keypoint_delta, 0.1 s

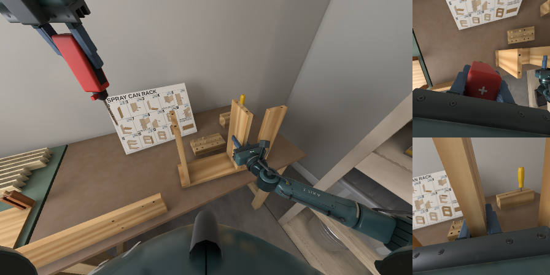R 130 394 432, -31 1 95, 95 -2 31, 18. L -263 77 331, 0 97 26, 100 0 1, 42. Base. Head 0 42. Camera 570, 0 67 74, 100 0 0

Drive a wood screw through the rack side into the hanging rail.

R501503500475501491523502507 L499499499491499499511499499 B500500500
